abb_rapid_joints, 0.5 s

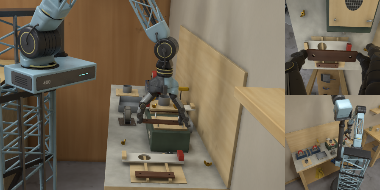R joints -5 31 11 118 -10 33 -17, 614 139 168, 0 0 -100, 77 64 0, 134, tips 0 -81 176, 30 99 175, 0 77 178, -30 101 174. Torso joints 662. Camera 1332 -962 672, -57 77 -30, 79 61 6
MoveAbsJ [-5.3,30.6,10.7,117.5,-10.4,32.6,-16.5], vmax, fine, tool0;
g_MoveTo 134.3;
Set_thumb [0.0,-80.6,176.0];
Set_index [30.3,98.6,174.6];
Set_middle [0.0,77.0,178.3];
Set_ring [-30.3,101.1,173.6];
Set_torso [661.8];

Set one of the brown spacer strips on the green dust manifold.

MoveAbsJ [-18.8,29.4,11.3,118.7,-10.0,33.0,-3.5], vmax, fine, tool0;
g_MoveTo 119.5;
Set_thumb [0.0,-69.2,178.3];
Set_index [30.3,94.6,176.6];
Set_middle [0.0,57.0,181.3];
Set_ring [-30.3,95.7,176.3];
